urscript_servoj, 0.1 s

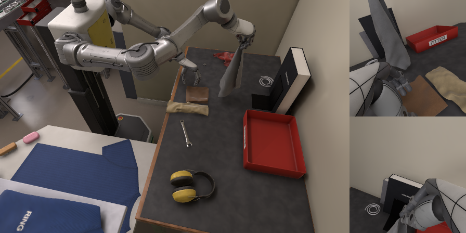R joints 93 39 -65 79 64 -65 72, 833 -29 1311, 14 34 -93, 99 -5 13, 0, tips 18 47 135, 24 56 136, 6 54 137, -11 51 131. L joints 43 31 -56 120 18 -83 82, 604 4 1002, 7 -29 -95, -100 2 -8, 44, tips 14 -21 135, 25 -81 135, 7 -81 136, -11 -81 131. Torso joints 808. Base. Camera 689 -902 1820, -12 61 -78, 98 19 -1
servoj([1.6202, 0.6889, -1.1389, 1.3741, 1.1232, -1.1318, 1.2605]) # right
rq_move(255) # right
set_thumb([0.018, 0.047, 0.135]) # right
set_index([0.024, 0.056, 0.136]) # right
set_middle([0.006, 0.054, 0.137]) # right
set_ring([-0.011, 0.051, 0.131]) # right
servoj([0.7520, 0.5351, -0.9824, 2.0902, 0.3067, -1.4527, 1.4286]) # left
rq_move(147) # left
set_thumb([0.014, -0.021, 0.135]) # left
set_index([0.025, -0.081, 0.135]) # left
set_middle([0.007, -0.081, 0.136]) # left
set_ring([-0.011, -0.081, 0.131]) # left
set_torso([0.808])
set_base([0.000, 0.000, 0.0000])

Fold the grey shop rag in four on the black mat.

servoj([1.6200, 0.6889, -1.1386, 1.3745, 1.1230, -1.1317, 1.2614]) # right
set_thumb([0.021, 0.071, 0.125]) # right
set_index([0.021, 0.040, 0.130]) # right
set_middle([0.006, 0.044, 0.131]) # right
set_ring([-0.011, 0.052, 0.131]) # right
servoj([0.7742, 0.4787, -1.0542, 2.0525, 0.2315, -1.5455, 1.4462]) # left
rq_move(148) # left
set_thumb([0.014, -0.020, 0.135]) # left
